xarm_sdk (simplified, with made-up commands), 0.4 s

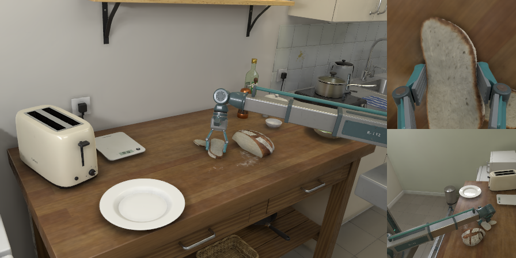R 643 492 15, -24 24 -94, 71 71 0, 61. Base. Camera -351 1373 684, 73 -55 -40, -58 -81 6
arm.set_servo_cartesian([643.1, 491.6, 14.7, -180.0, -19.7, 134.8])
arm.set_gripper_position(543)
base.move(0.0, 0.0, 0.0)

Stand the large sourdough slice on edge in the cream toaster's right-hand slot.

arm.set_servo_cartesian([631.6, 485.1, 17.7, -180.0, -19.9, 134.6])
arm.set_gripper_position(514)
base.move(0.0, 0.1, 0.0)
